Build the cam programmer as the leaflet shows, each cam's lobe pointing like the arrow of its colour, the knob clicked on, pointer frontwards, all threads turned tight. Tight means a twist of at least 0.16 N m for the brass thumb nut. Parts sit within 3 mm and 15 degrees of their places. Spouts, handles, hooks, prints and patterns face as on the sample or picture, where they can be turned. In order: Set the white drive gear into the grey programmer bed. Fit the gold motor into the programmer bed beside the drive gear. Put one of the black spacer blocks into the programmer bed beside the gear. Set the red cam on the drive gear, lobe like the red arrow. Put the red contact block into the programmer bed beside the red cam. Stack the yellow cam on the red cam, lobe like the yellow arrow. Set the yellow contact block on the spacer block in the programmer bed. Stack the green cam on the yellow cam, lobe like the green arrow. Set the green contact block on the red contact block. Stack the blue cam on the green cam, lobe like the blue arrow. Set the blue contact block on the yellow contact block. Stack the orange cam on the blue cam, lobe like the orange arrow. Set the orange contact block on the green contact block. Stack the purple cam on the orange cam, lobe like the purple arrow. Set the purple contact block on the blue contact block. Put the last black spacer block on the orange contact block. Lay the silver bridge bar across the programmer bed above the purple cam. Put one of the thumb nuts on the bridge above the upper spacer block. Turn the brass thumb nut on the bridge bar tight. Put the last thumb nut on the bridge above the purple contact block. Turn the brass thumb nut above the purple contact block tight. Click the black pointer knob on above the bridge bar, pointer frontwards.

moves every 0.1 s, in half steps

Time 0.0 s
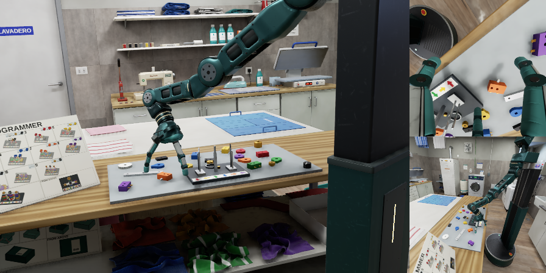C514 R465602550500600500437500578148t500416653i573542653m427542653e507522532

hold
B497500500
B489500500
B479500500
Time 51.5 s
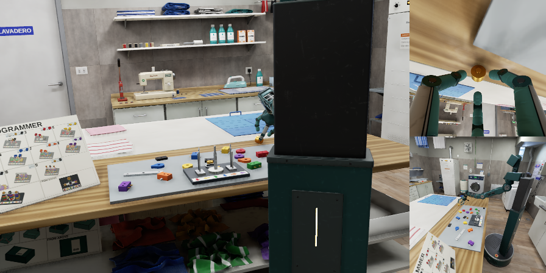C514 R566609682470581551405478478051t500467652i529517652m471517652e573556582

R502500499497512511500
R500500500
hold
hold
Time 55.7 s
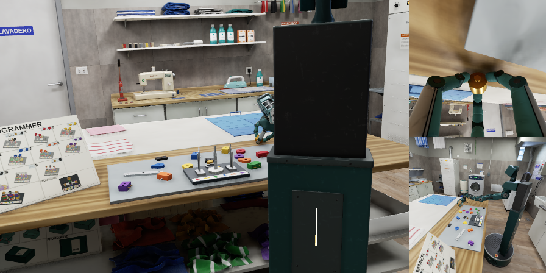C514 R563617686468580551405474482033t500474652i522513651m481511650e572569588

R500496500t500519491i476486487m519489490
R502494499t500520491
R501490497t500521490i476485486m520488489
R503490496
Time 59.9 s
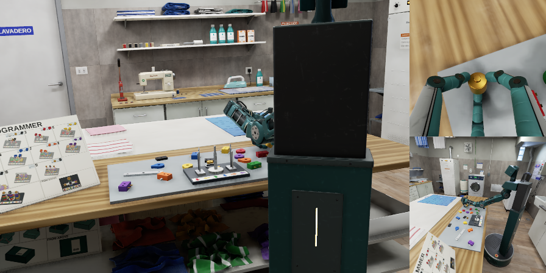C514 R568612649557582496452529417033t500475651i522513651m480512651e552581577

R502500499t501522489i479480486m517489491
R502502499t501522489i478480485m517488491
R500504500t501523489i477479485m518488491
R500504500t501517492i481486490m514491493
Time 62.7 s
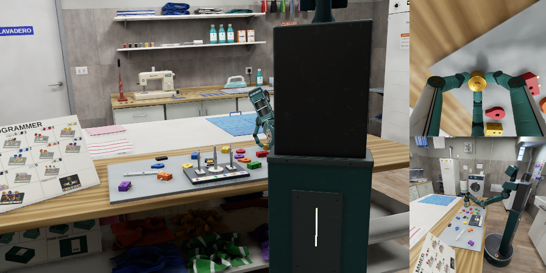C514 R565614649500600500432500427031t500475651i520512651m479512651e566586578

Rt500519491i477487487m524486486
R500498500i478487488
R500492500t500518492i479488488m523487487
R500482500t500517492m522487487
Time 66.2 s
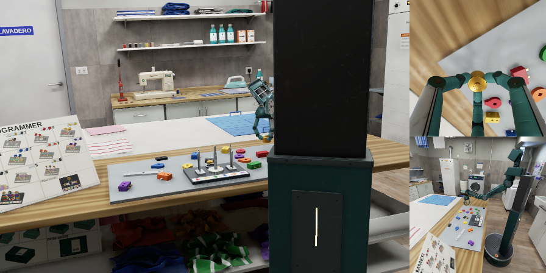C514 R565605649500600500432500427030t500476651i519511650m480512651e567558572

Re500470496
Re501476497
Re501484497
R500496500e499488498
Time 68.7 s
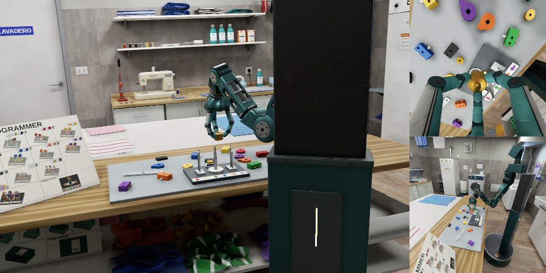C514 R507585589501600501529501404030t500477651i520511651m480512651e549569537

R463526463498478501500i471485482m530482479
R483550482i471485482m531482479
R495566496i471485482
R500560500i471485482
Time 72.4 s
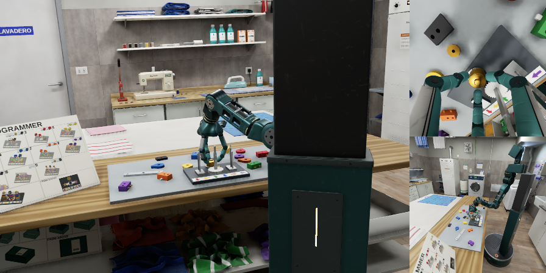C514 R500607585499600497538498408039t500472652i523513651m476514652e555573531

R500430500t500498500m497501500
R500416500t500498501i503502501
R500420500t500498501m498501501
R499434503499502498500i502501501
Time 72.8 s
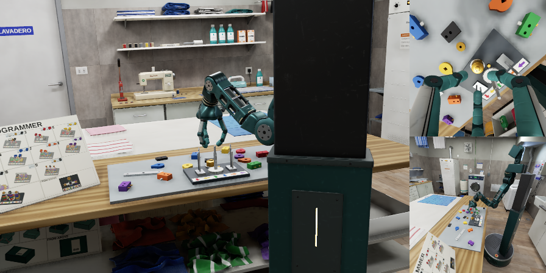C514 R500590586499600498538498408045t500469652i526515652m474515652e549570535

R499460514499512498500t500499500m499501501
R499490526500522500500t500499500i501501500
R498520545502536499500
R496542562502550499500
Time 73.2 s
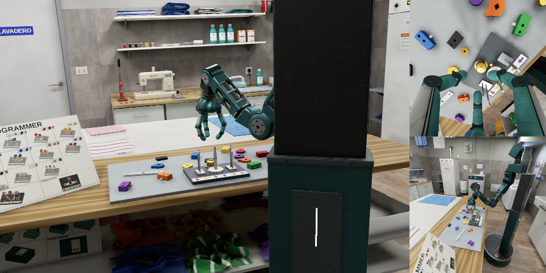C514 R500587591499600498522498403047t500468652i527516652m473516653e545567539

R494556575502560499500
R495564581503564498500
R495562576503560498500
R495554565503550498500
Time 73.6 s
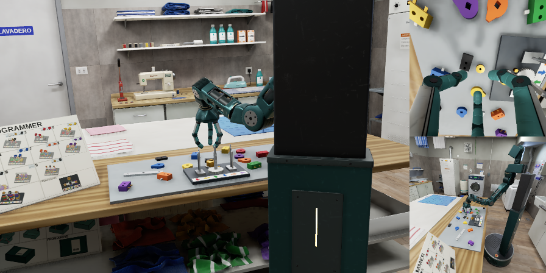C514 R499600608500600499477499403047t500468653i528516652m473516653e541560547

R498542545503536501500
R498530524503520501500
R499516510502508499500
hold
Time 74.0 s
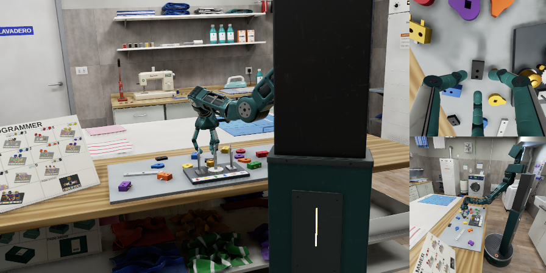C514 R498607615501600500460500408047t500468653i528516652m473516653e538555552

hold
R502516499501500502500
R504534500501502502500
R504538500
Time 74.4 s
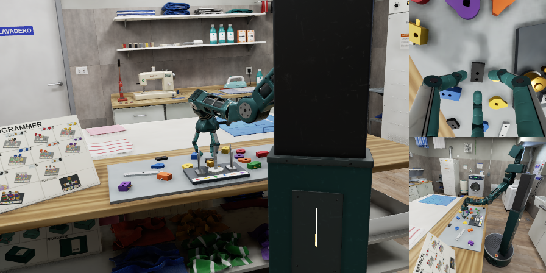C514 R499611614500600500459500409047t500468653i528516652m473516653e538555551

R500532500t500503500i498499500m503498500
R500522500t500505500i496498500m505497500
R500514500t500505500
R500508500t500505500i496498500m504497500
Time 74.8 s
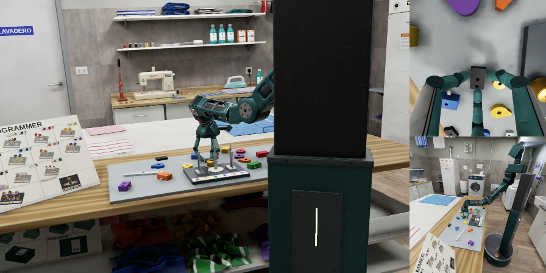C514 R499616615500600501459500409039t500472652i525514652m476514653e538555551

R500504500i496498500
Rt500503499i496498499m505497498
Rt500509496i489493495m513492494
Rt500515493i482490491m520489490
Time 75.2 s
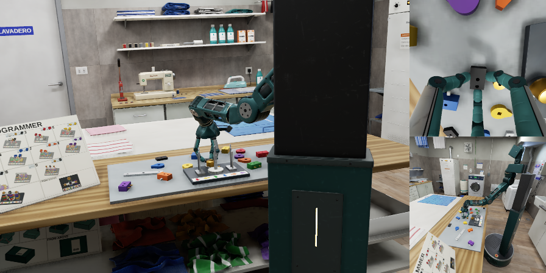C514 R499616614500600501459500409032t500476652i522513652m480512652e538555551

Rt500513495i484491493m516491493
R500498500t500508497i491495496m509495496
R502482499i490494496m509495496
R503464496504506503500t500507498i492495497m508495497
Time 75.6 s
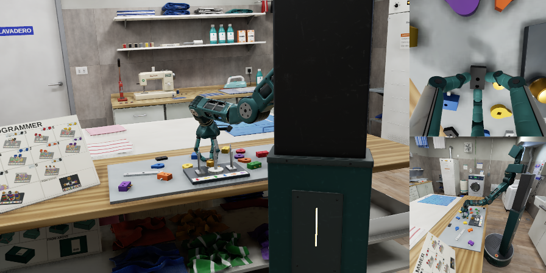C514 R499615614500600500459500409030t500476652i521512651m481511652e538556551

R506446490514526513500i492495497
R510434481523548524500i492495497m508495497
R513434474527564535500i492495497m508495497
R516440471526574547500t500507497
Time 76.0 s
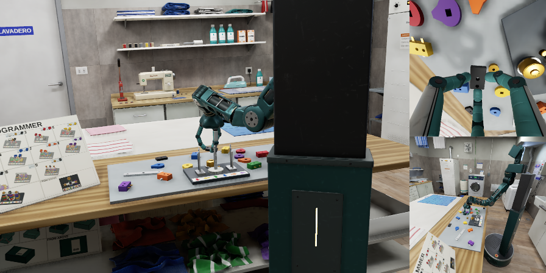C514 R500602611486597518432503427031t500476652i521512652m480511652e543563544

R517446470523576553500i493495497m507495497
R516450471519572558500t500506498i493495497m507496497
R515454473517566566500t500505498i494495497m506496497
R515456473515558572500i494495497m506496497
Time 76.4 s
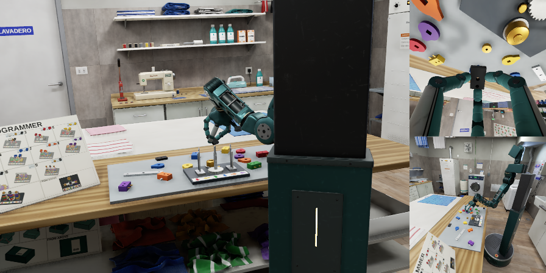C514 R503590606462580547408473471031t500476652i521512652m480511652e552571535

R515458473509554577500i495495498m505496498
R515460473501550580500i495495498
R517464472490546579500t500506497i494495497m506496497
R517470472479544581500t500504498i497496498m503497498
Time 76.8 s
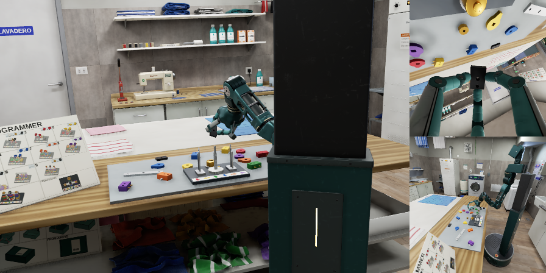C514 R506581600445551566434425504031t500476652i521512652m480511652e564577525

R515480473465542577500i496496498m504497498
R515490473456540573500t500507498i494494497m507495497
R514496472446538567500t500511496i489491494m512492494
R514500472439538562500t500512495i487490493m513491493
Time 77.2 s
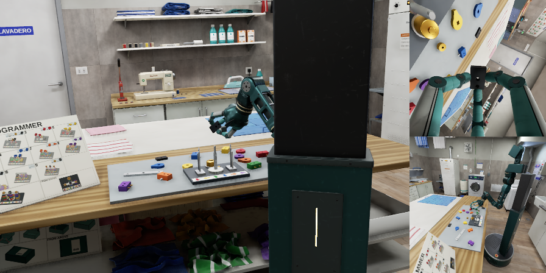C514 R509577594442542570490411545031t500477652i521512651m481511652e572579521

R514504472434540553500t500511496i488490494m512492494
R512504473430542546500t500510496i489491495m511493495
R512504473429546540500i489491495m510493495
R511504475426550532500i490491495m510493495
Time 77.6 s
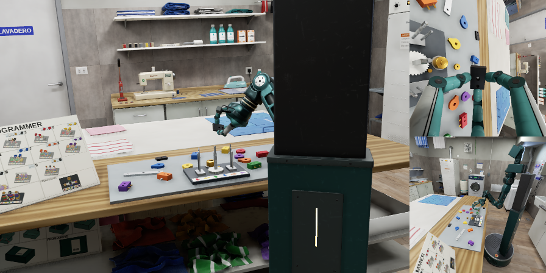C514 R512578588447557563538449577030t500477652i521512651m481511651e574580521

R510504476425552522500i490491495
R511504478424556511500t500509496i490491495m509493496
R511504478427560504500i491491495m509493496
R511504478432566502500i491491495m509493496
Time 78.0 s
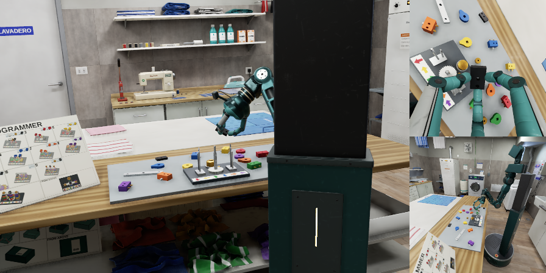C514 R515580582464583543574498567030t500477652i521512651m481511651e571578528

R510504476437572499500i491491495m510493495
R511504475444576495500t500510496i490490495m510493495
R510506476451572491500i490490495m510493495
R507508480458566487500i490490495m510493495
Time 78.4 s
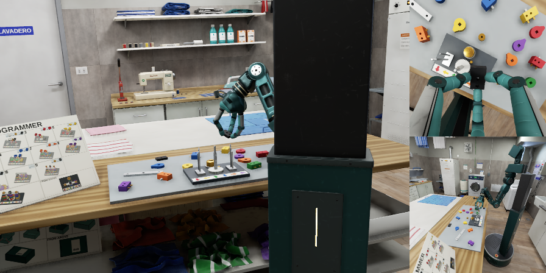C514 R518581577484597518598513516030t500477652i521512651m481511651e567577531

R506510485470552487500i490490495m510493495
R506512490480538488500t500508497i492491496m508494497
R503510494487520489500t500507498i494493497m505496498
R501508497490508490500i494492497m505496498
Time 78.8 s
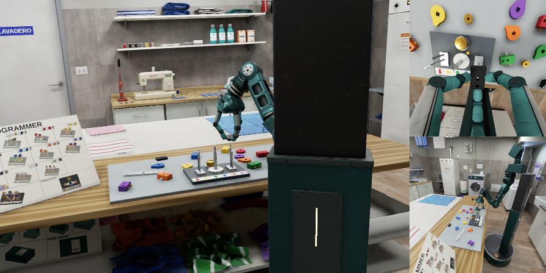C514 R519584574497600503599503485030t500476652i521512651m481511652e564576533

R500508500i494493497m505496498
R501508502499500498500t500507497i495493497m504496498
Rt500505498i496493498m503497499
Ri496494498m503497499
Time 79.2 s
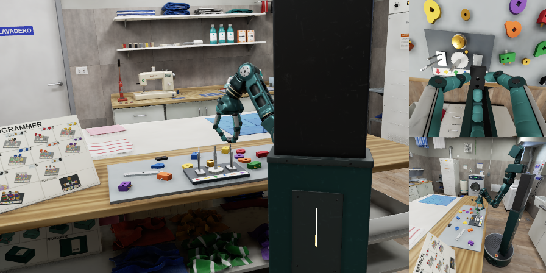C514 R519585574500600500599500483031t500476652i521512651m480511652e563575533

Ri496494498m502497499
Ri496494498m502497499
Ri497495498m502497499
R499504498498502501500i497495498m502497499
R499506498497506502500i497495498m502497499
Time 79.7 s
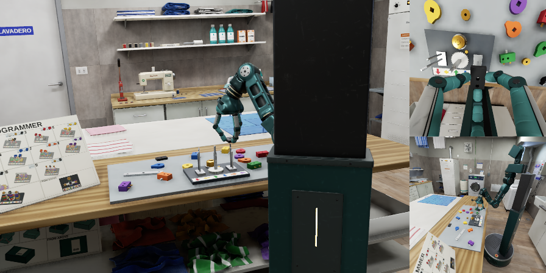C514 R519586574500600500599500483031t500476652i522512652m480512652e564575533

R500510500i497495498m502497499
R500516500499502503500i496495498m502497499
R502520499i496495498m502497499
R500518500500500500500i496494498m502497499
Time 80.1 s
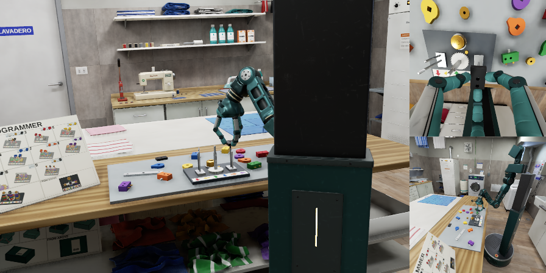C514 R519589574498600499598502481032t500476652i522512652m480512652e565576531

R500518500i496494498m502497499
R500520500i496494498m502497499
R500520500i496495498m502497499
R500520500i496495498m502497499
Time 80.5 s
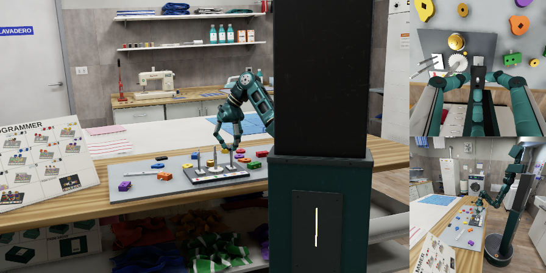C514 R519593574498600499598501481031t500476652i522512652m480512652e567577529

R500532500i496495498m502497499
R500546500i496495498m502497499
R500556500i496495498m502497499
R500562500i496495498m502497499
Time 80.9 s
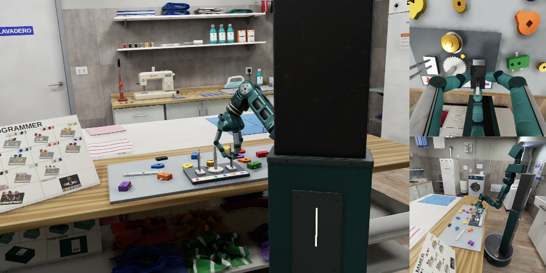C514 R519603574499600498598501481031t500476652i522512652m480511652e570579524

R500548500i496495498m502497499
R500532500i496495498m501497499
R500516500i496495498m501498499
Ri496495498m501498499
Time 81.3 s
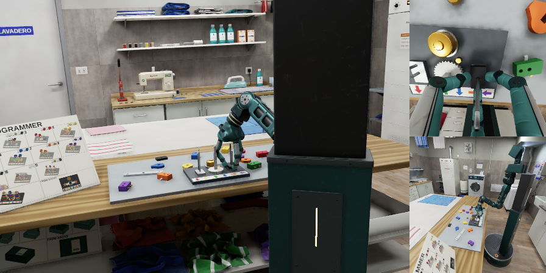C514 R519611574499600499598501481031t500476652i522512651m480511652e572580521

Ri496495498m501498499
Ri496494498m502497499
Rt500504498i497496498m501498499
R500500500t500501500i499499500m500499500
Rt500499500i501500500m499500500
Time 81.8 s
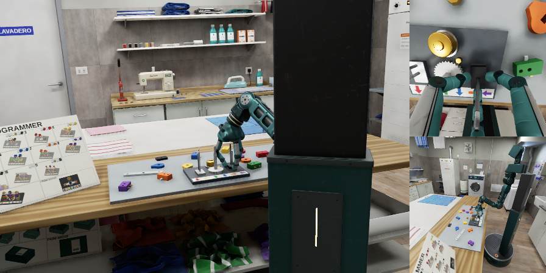C514 R519610574498600499598501481031t500476652i522513652m480511652e572580521

Rt500499500i501501500m499501500
R500498500t500498500i502501500m498501500
R500490500t500497500i502501500m497502500
R500480500t500494500i505503500m494504500
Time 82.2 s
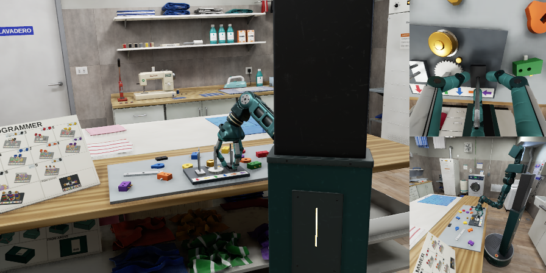C514 R519610573498600499598501481036t500474652i524514652m478512652e572579521

R500460500i504502500
R500440500
R500420500t500498500m498501500
R501410502t500496500i503501500m496502500
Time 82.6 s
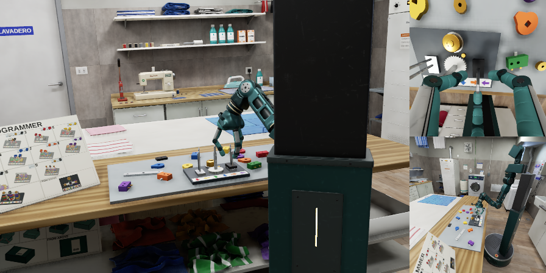C514 R519597573498600499598502481046t500469652i528516652m473515652e569578526

R505422518t500494500i505503500m494503500
R508444539499498498500
R514466570499494498500
R523480597500492500500
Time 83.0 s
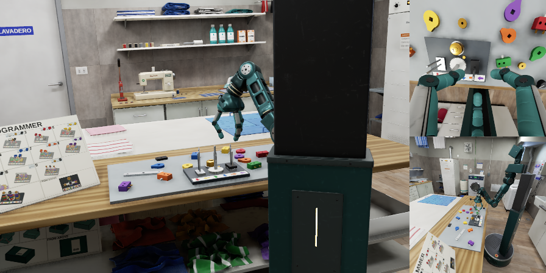C514 R521584582499600499598501483058t500463652i532518652m468518652e563573539

R527488613500490500500
R527492618502488499500
R527494618502486499500
R526494616502484499500
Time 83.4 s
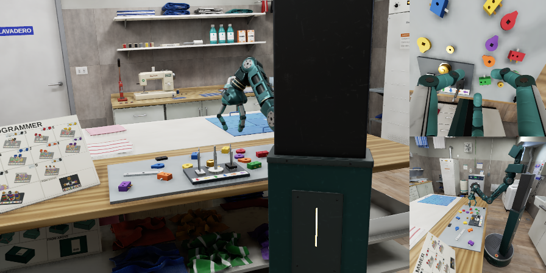C514 R527582608499600499600501492058t500463652i532519652m468519652e563563557

R526494619502482499500
R525494617502482499500
R524496608504482500500
R523496597504482500500
